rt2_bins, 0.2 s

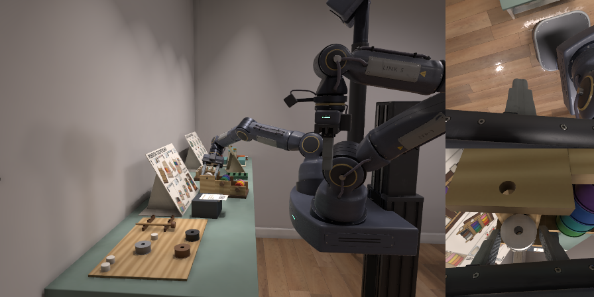R 543 -474 103, 16 69 -70, -99 9 -14, 56. L 152 362 323, 0 0 -100, -34 -94 0, 0. Base. Camera 325 1040 444, 9 -99 -13, -100 -9 0

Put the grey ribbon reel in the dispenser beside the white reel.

0 128 127 132 128 128 128 124 128 128 128 128 128 128 254 128 128 128
